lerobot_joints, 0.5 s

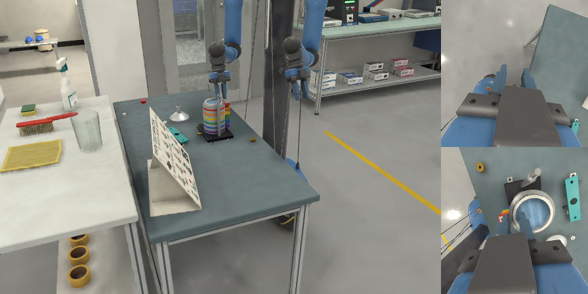R joints -7 -2 113 7 -101 -33, 450 -139 190, 16 15 -98, 67 -74 0, 23. L joints -6 2 118 -21 -103 45, 486 255 254, 29 33 -90, 74 -67 -1, 34. Torso joints 807. Base. Camera 1976 510 822, -80 -35 -48, -39 92 -2
{"right_j1.pos": -7.5, "right_j2.pos": -1.6, "right_j3.pos": 113.0, "right_j4.pos": 7.2, "right_j5.pos": -100.6, "right_j6.pos": -32.7, "right_grip.pos": 25, "left_j1.pos": -5.7, "left_j2.pos": 1.9, "left_j3.pos": 117.8, "left_j4.pos": -21.4, "left_j5.pos": -102.8, "left_j6.pos": 45.5, "left_grip.pos": 36, "t1.pos": 806.8, "forward.pos": 0.0, "left.pos": 0.0, "turn_left.pos": 0.0}

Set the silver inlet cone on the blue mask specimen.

{"right_j1.pos": 3.0, "right_j2.pos": 2.2, "right_j3.pos": 114.3, "right_j4.pos": 10.5, "right_j5.pos": -103.3, "right_j6.pos": -35.0, "right_grip.pos": 59, "left_j1.pos": -5.7, "left_j2.pos": 1.9, "left_j3.pos": 117.7, "left_j4.pos": -21.5, "left_j5.pos": -102.8, "left_j6.pos": 45.5, "left_grip.pos": 36, "t1.pos": 806.8, "forward.pos": 0.0, "left.pos": 0.1, "turn_left.pos": 0.0}
